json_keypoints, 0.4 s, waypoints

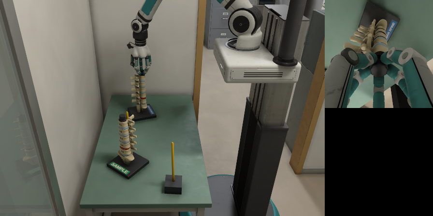R 520 -261 1016, 0 0 -100, -98 17 0, 21, tips 0 -18 146, 18 -6 146, 11 15 147, -11 15 146, -18 -6 147. Base. Camera 396 1250 1679, 1 -86 -51, -100 -1 0
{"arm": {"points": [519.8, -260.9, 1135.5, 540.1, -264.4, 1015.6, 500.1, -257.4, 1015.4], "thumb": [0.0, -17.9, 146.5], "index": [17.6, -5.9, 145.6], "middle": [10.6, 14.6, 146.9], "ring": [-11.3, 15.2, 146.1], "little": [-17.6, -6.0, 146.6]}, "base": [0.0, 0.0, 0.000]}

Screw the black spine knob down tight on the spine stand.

{"arm": {"points": [519.9, -260.9, 1132.7, 540.6, -265.4, 1012.8, 499.9, -256.6, 1012.6], "thumb": [0.0, -18.9, 146.5], "index": [18.8, -6.0, 146.1], "middle": [10.9, 15.8, 147.1], "ring": [-12.3, 15.5, 146.4], "little": [-18.8, -5.8, 147.0]}, "base": [-0.2, -0.2, 0.000]}
